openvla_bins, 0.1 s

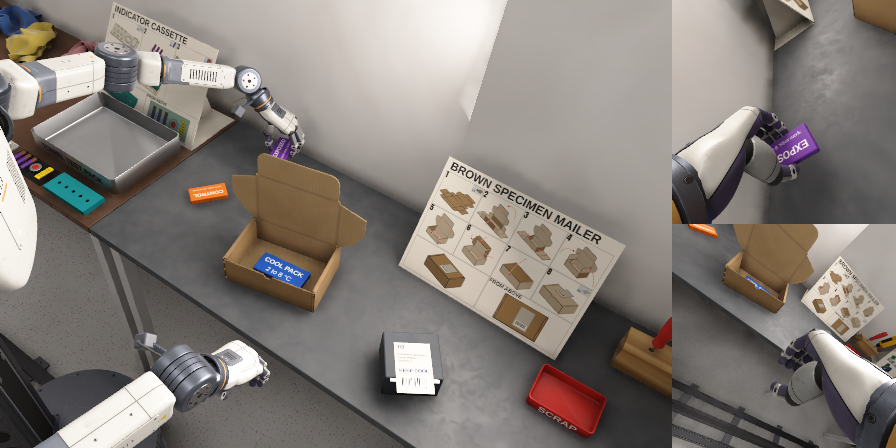R -182 280 1026, -7 68 73, 56 -58 59, 30, tips 15 24 124, 21 69 125, 4 70 125, -12 70 121, -28 72 110. L -152 -210 1645, -6 68 73, -96 -24 14, 45, tips 15 -16 125, 21 -76 126, 4 -77 125, -13 -77 122, -27 -73 109. Base. Camera 1134, 6 -68 -73

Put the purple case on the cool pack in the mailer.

128 128 128 128 128 128 80 128 128 128 128 128 128 128 128 128 128 128 128 128 128 128 125 124 116 128 125 125 81 128 127 128 128 128 128 128 128 128 128 128 128 128 128 128 128 128 128
